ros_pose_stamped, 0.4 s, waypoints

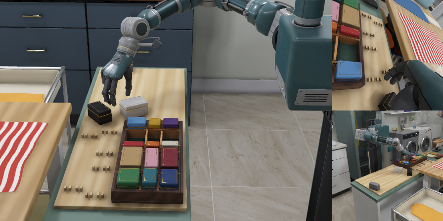R 577 -128 913, -1 -1 -100, 57 82 -1, 61, tips 15 8 124, 24 85 125, 6 85 125, -10 40 65, -22 40 58. Base. Camera 411 1326 1647, 1 -88 -47, -100 -2 1
pose: {position: {x: 0.5769, y: -0.1275, z: 0.9128}, orientation: {x: -0.299, y: -0.954, z: 0.004, w: 0.003}}
gripper: {position: 0.0614}
thumb: {thumb_x: 0.0150, thumb_y: 0.0084, thumb_z: 0.1243}
index: {index_x: 0.0238, index_y: 0.0848, index_z: 0.1252}
middle: {middle_x: 0.0062, middle_y: 0.0847, middle_z: 0.1251}
ring: {ring_x: -0.0099, ring_y: 0.0402, ring_z: 0.0654}
little: {little_x: -0.0219, little_y: 0.0398, little_z: 0.0583}
base: {forward: 0.0000, left: 0.0000, turn_left: 0.000}

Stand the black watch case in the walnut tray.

pose: {position: {x: 0.6513, y: -0.1608, z: 0.8856}, orientation: {x: -0.427, y: -0.904, z: 0.002, w: -0.002}}
thumb: {thumb_x: 0.0151, thumb_y: 0.0084, thumb_z: 0.1244}
index: {index_x: 0.0237, index_y: 0.0848, index_z: 0.1252}
ring: {ring_x: -0.0099, ring_y: 0.0404, ring_z: 0.0662}
little: {little_x: -0.0213, little_y: 0.0388, little_z: 0.0599}
base: {forward: -0.0001, left: 0.0004, turn_left: 0.000}
